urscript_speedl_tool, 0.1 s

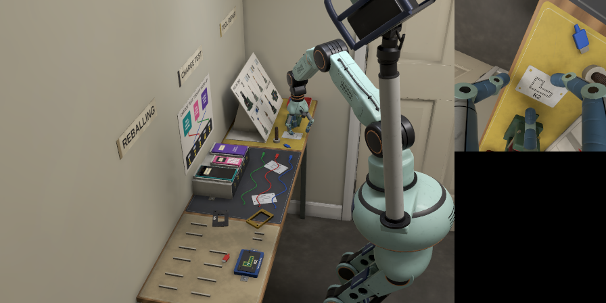R 250 1137 1950, 2 100 -1, -94 3 34, 67, tips 0 -41 147, 35 21 146, -36 21 147. Base. Camera 1958, -3 54 84, 100 6 0

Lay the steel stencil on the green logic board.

speedl(in_tool([-0.007, 0.010, 0.055, 0.00, 0.00, 0.00]), a=5)
rq_move(136)
set_thumb([0.000, 0.000, 0.000])
set_index([0.000, 0.000, 0.000])
set_middle([0.000, 0.000, 0.000])
set_base([0.000, 0.000, 0.00])
